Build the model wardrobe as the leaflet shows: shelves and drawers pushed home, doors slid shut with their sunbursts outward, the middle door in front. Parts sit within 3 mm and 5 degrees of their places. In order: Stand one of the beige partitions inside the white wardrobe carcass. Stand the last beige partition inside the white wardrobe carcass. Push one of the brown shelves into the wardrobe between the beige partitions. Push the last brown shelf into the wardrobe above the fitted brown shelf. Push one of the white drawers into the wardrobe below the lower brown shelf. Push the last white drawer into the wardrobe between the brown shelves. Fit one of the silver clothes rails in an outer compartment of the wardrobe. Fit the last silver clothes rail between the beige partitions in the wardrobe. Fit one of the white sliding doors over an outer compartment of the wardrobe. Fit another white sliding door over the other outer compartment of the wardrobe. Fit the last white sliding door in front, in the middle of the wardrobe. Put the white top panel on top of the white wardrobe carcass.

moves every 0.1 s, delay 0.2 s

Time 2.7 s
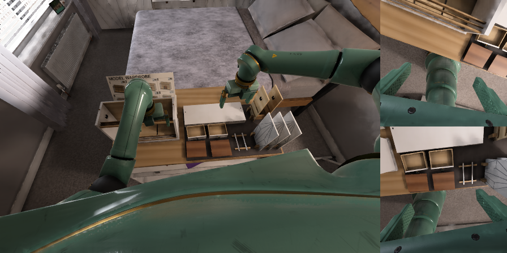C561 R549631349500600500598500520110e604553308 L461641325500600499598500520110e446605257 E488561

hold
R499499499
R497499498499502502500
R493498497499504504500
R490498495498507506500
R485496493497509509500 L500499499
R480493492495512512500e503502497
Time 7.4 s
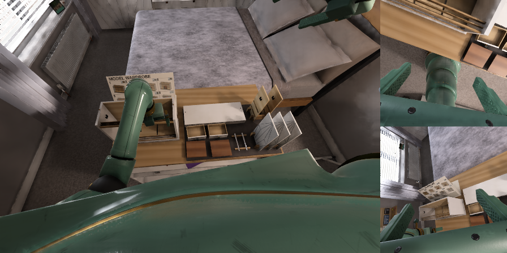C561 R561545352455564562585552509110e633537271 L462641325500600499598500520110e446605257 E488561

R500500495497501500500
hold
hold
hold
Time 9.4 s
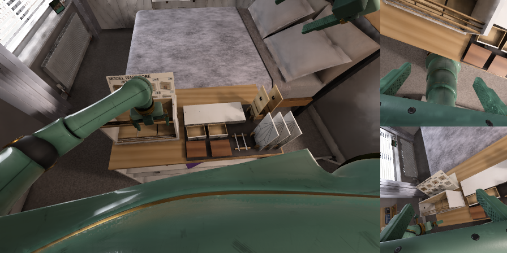C561 R561545349455569558585553502110e633534270 L461638325500600500598500520110e407582277 E488561

L478454493
L473457492
L469460491
L466462490
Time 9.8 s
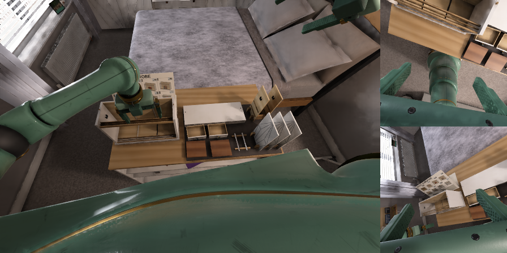C561 R561545349455569558585553502110e633534270 L455619323500600500598500520110e398570279 E488561

L462466488
L460469488e472478479
L458471488e474482476
L457473487
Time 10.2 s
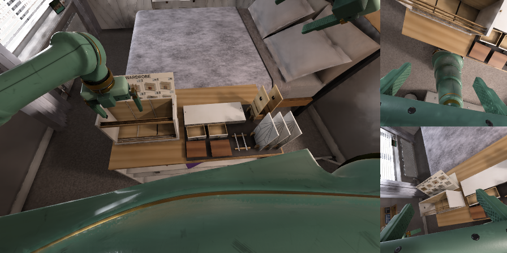C561 R561545349455569558585553502110e633534270 L441603319500600500598500520110e385558274 E488561

L458475487
L462477489
L471483491
L480489494
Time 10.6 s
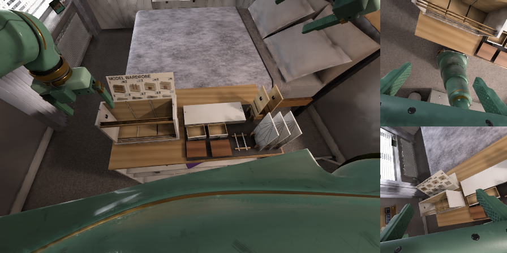C561 R561545349455569558585553502110e633534270 L423592314501600500598499520110e374550263 E488561

L491495497
hold
L500499500
hold
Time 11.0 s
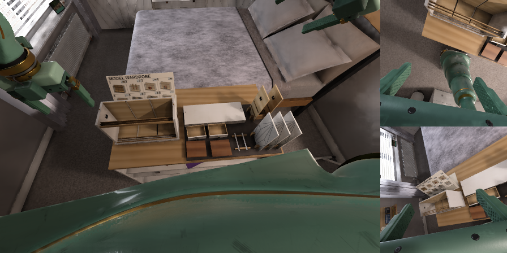C561 R561545349455569558585553502110e633534270 L415587311500600500598500520110e370546257 E488561

B500501503
B498503515
B495505533
B492507549
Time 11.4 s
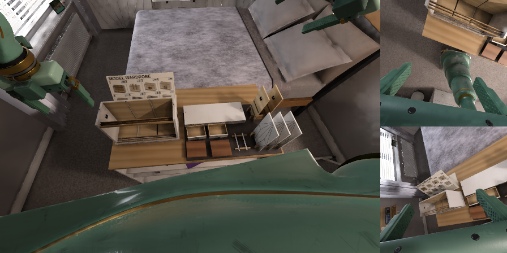C561 R561545349455569558585553502110e633534270 L414587311500600499598500520110e370546257 E488561

B491509556
B491509555
B493507545
B496504528
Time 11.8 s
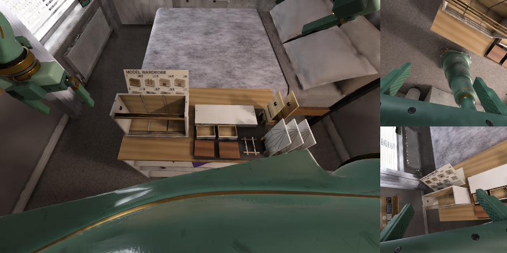C561 R561545349455569558585553502110e633534270 L414587311500600499598500520110e370546257 E488561

hold
hold
hold
hold
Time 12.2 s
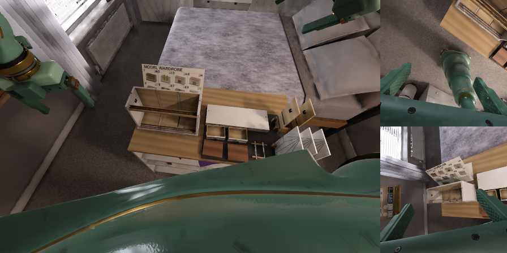C561 R561545349456569558585553502110e634534270 L415587312500600500598500520110e370546257 E488561

hold
hold
hold
hold
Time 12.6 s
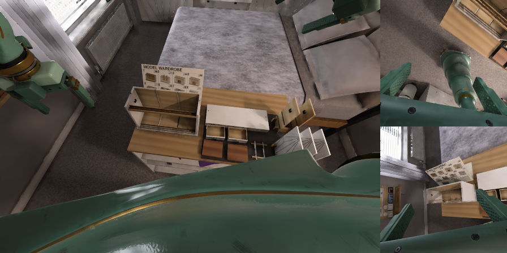C561 R561545349456569558585553502110e633534270 L414587311500600499598500520110e370546257 E488561

R501501500 L501501500
R500504499e500505500 L500504499e499499500
R499508499e500509500 L499509499e498500499
R499513500e500514500 L499513500e498505499
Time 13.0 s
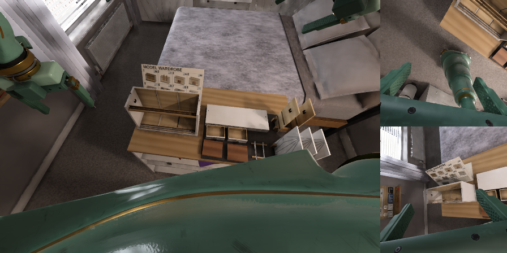C561 R561545349455569558585553502110e633535270 L414587311500600499598500520110e370546257 E488561

R500518500e500520501 L500517500e498510499
R500523500e500526501 L501523500e499515500
R500527500e499532502 L500527500e498518499
R500527499e499533502 L500527500e499519499
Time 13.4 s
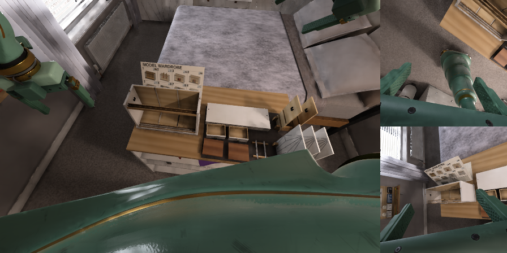C561 R561545349456569558585553502110e633535270 L414587311500600499598500520110e369542256 E488561

R500522499e499526502 L500521500e499517500
R500519500e500522501 L500519499e499517500
R500522500e500524501 L500522499e499519500
R500523500e500525501 L500524499e499520500
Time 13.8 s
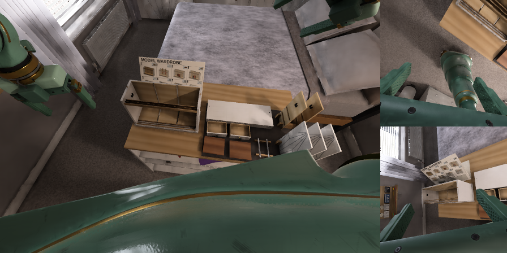C561 R561547348456569558585553502110e633539271 L415589311500600499598500520110e369541256 E488561

R500523499e500525501 L500523500e499520500
R500522499e500525501 L500522500e499520501
R500524500e499528502 L500523500e499521501
R500524500e499528502 L500524500e499522501
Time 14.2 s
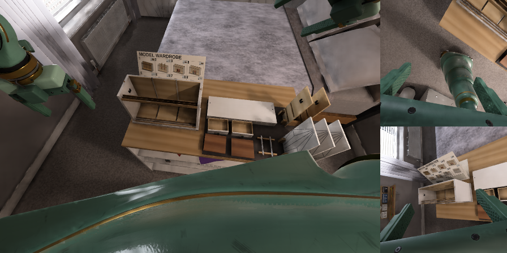C561 R561546348456569558585553502110e633539271 L415588310500600499598500520110e369539255 E488561

R500522500e499525502 L500523500e499521501
R500522500e499524502 L500522499e499520501
R500522499e499526502 L500522499e499521501
R500523499e499527502 L500522500e499521501
